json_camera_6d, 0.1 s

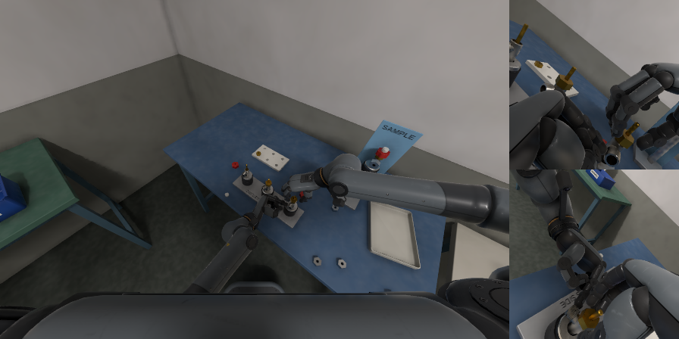R 152 109 639, 1 61 79, -96 -21 18, 32, tips 17 22 124, 26 71 125, 6 71 125, -13 40 66. L 115 139 667, 96 9 26, 9 78 -62, 0, tips 23 -44 81, 23 -45 123, 6 -44 75, -13 -40 67. Base. Head 0 52. Camera 697, 0 -62 -79
{"right": {"position": [0.152, 0.109, 0.639], "rotation": [-0.271, 0.762, -0.588, -0.962, -0.208, 0.175], "gripper": 0.032, "thumb": [0.017, 0.022, 0.124], "index": [0.026, 0.071, 0.125], "middle": [0.006, 0.071, 0.125], "ring": [-0.013, 0.040, 0.066]}, "left": {"position": [0.115, 0.139, 0.667], "rotation": [0.257, -0.616, -0.744, 0.094, 0.783, -0.615], "gripper": 0.000, "thumb": [0.023, -0.044, 0.081], "index": [0.023, -0.045, 0.123], "middle": [0.006, -0.044, 0.075], "ring": [-0.013, -0.040, 0.067]}, "base": [0.000, 0.000, 0.000], "head": [0.000, 0.907]}

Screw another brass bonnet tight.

{"right": {"position": [0.151, 0.108, 0.638], "rotation": [0.110, 0.781, -0.615, -0.994, 0.093, -0.060], "gripper": 0.032, "thumb": [0.017, 0.022, 0.124], "index": [0.025, 0.071, 0.125], "middle": [0.006, 0.071, 0.125], "ring": [-0.013, 0.041, 0.066]}, "left": {"position": [0.115, 0.139, 0.667], "rotation": [0.257, -0.616, -0.744, 0.094, 0.782, -0.616], "gripper": 0.000, "thumb": [0.023, -0.044, 0.080], "index": [0.023, -0.045, 0.123], "middle": [0.006, -0.044, 0.075], "ring": [-0.013, -0.040, 0.067]}, "base": [0.000, 0.000, 0.000], "head": [-0.001, 0.907]}
